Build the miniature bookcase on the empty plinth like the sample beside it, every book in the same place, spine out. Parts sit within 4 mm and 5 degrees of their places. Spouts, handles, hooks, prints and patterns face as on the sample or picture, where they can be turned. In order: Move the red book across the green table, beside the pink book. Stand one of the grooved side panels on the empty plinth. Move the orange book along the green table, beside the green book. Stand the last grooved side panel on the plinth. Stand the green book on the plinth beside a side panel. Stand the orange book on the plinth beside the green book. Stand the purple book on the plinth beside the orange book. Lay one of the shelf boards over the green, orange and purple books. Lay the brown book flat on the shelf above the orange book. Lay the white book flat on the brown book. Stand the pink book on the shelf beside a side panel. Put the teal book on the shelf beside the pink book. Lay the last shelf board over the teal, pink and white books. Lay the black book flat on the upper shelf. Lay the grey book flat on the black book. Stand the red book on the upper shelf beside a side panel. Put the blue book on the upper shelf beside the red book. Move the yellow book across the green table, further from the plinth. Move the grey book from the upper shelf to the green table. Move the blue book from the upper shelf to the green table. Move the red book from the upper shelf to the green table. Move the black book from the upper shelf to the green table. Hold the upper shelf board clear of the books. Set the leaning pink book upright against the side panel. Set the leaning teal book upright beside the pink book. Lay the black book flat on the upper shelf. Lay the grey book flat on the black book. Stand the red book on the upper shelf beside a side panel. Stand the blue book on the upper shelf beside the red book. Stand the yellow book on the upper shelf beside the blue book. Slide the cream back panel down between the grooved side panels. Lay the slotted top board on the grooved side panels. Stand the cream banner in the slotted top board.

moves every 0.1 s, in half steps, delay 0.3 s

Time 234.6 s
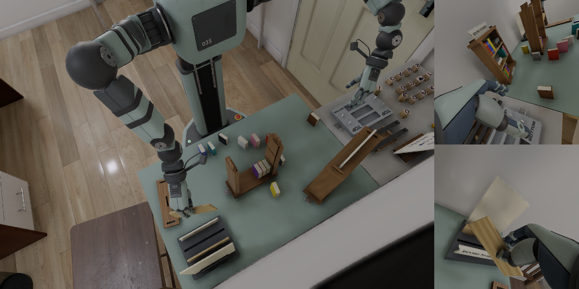C563 R464688291521596480492481402001t512533605i521546605m506547605r492535548e429584338 L605688389470595503513501599075t513505605i520417605m505416605r492466555e600614470

R503516556533536445500
R507516556531536446500
R509516557531538446500
R515514558530538448500
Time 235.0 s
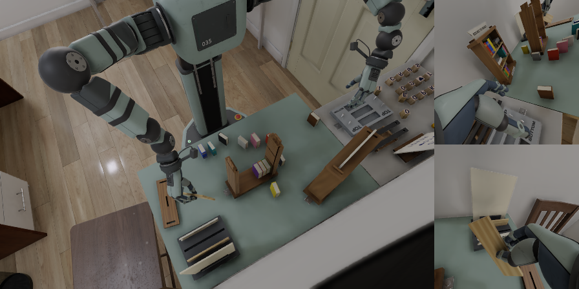C563 R464691303555583491463514408001t512533605i521546605m506547605r492536547e412588340 L605688389470595503513501599075t513505605i520417605m505416605r492466555e600614470

R521514559530540450500
R528512560530542452500
R536512561529544454500
R544510562528546456500 L499498502
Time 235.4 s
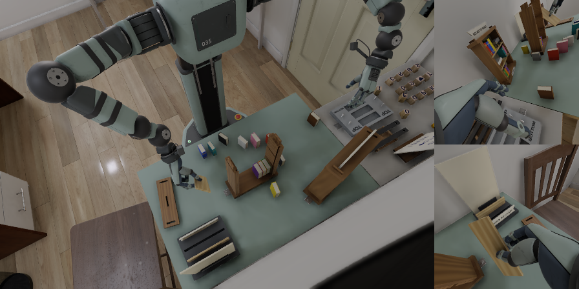C563 R467693313579560489453547425001t512533605i521546605m506547605r492536547e398598342 L605688389470595503513501599075t513505605i520417605m505416605r492466555e600614470

R553508562528548456500
R563506560528550458500
R570506561528552463500
R570504559527548466500
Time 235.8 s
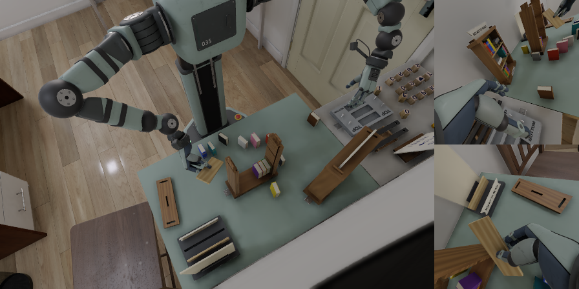C563 R476695327590530468458581459001t512533605i521546605m506547605r492536547e398611339 L605688389470595504513501599075t513505605i520417605m505416605r492466555e600614470

R565502552525544470500e563594497
R559504538520538474500e529604518
R548510521516532479500
R537512503510520485500
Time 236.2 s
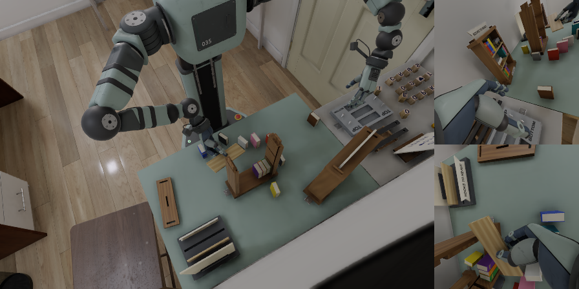C563 R491696339578516440475596492001t512533605i521546605m506547605r492536547e417628332 L605688389470595504513501599075t513505605i520417605m505416605r492466555e600614470

R526512489506508492500
R509510487
R497504494498500499500
hold
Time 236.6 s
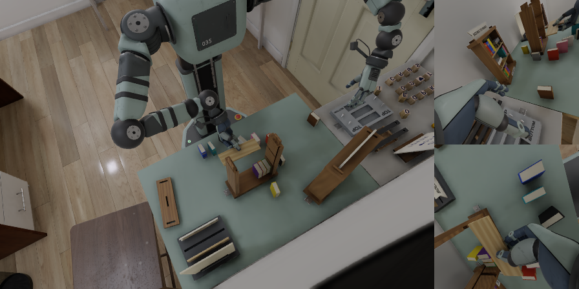C563 R502698344564513424490599509001t512533605i521546605m506547605r492536547e423648336 L605688389470595503513501599075t513505605i520417605m505416605r492466555e600614470

hold
hold
R496498503500500500500
hold
